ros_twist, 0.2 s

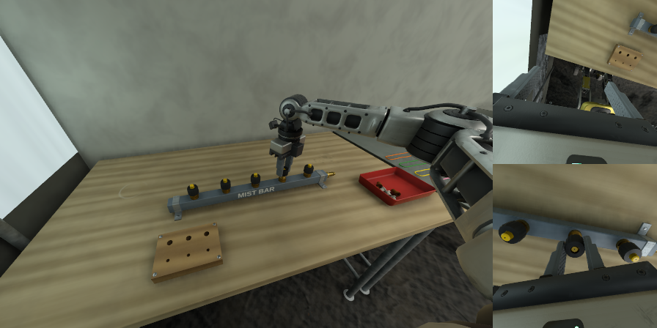R 500 -303 84, 0 0 -100, 34 -94 0, 30. L 380 299 373, 0 0 -100, 0 -100 0, 110. Base. Head -20 34. Camera 123 -30 417, 77 -28 -57, -34 -94 0

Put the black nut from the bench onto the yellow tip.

right_twist: {linear: {x: 0.002, y: 0.000, z: -0.016}, angular: {x: 0.00, y: 0.00, z: 0.00}}
right_gripper: {position: 0.021}
left_twist: {linear: {x: 0.000, y: 0.000, z: 0.000}, angular: {x: 0.00, y: 0.00, z: 0.00}}
left_gripper: {position: 0.110}
cmd_vel: {linear: {x: 0.000, y: 0.000}, angular: {z: 0.00}}
head: {pan: 0.00, tilt: 0.00}
